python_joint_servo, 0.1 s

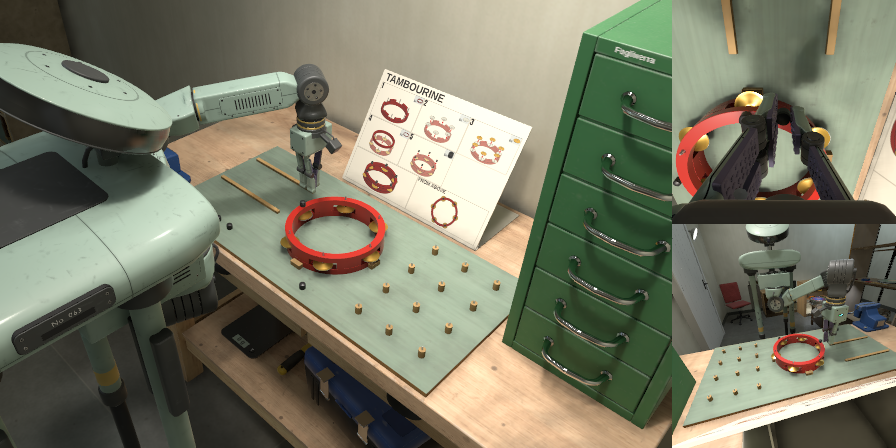R joints -72 112 79 101 66 97 57, 680 138 101, 0 0 -100, 100 1 0, 12. Torso joints 591. Base. Camera -160 -754 929, 57 55 -62, 70 -71 1
arm.servo_j([-1.248, 1.960, 1.371, 1.757, 1.151, 1.684, 0.990])
arm.gripper.move(0.012)
torso.move(0.591)
base.move(0.000, 0.000, 0.000)

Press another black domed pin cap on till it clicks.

arm.servo_j([-1.124, 1.970, 1.404, 1.700, 1.156, 1.669, 0.931])
arm.gripper.move(0.000)
